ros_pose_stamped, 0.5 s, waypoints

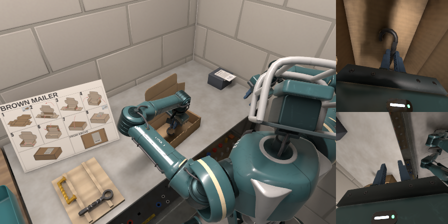R 385 -239 164, 32 13 -94, -93 -12 -33, 32. L 506 101 23, 23 8 -97, 90 36 24, 12. Base. Camera -207 449 825, 68 -30 -67, -41 -91 0
right_pose: {position: {x: 0.3848, y: -0.2391, z: 0.1644}, orientation: {x: -0.745, y: 0.644, z: -0.079, w: 0.156}}
right_gripper: {position: 0.0323}
left_pose: {position: {x: 0.5056, y: 0.1013, z: 0.0232}, orientation: {x: 0.559, y: 0.820, z: 0.098, w: 0.074}}
left_gripper: {position: 0.0118}
base: {forward: 0.0000, left: 0.0000, turn_left: 0.000}

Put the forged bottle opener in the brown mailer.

right_pose: {position: {x: 0.3851, y: -0.2387, z: 0.1643}, orientation: {x: -0.745, y: 0.644, z: -0.079, w: 0.156}}
left_pose: {position: {x: 0.5054, y: 0.1015, z: 0.0225}, orientation: {x: 0.558, y: 0.820, z: 0.098, w: 0.075}}
left_gripper: {position: 0.0248}
base: {forward: 0.0000, left: -0.0001, turn_left: 0.000}
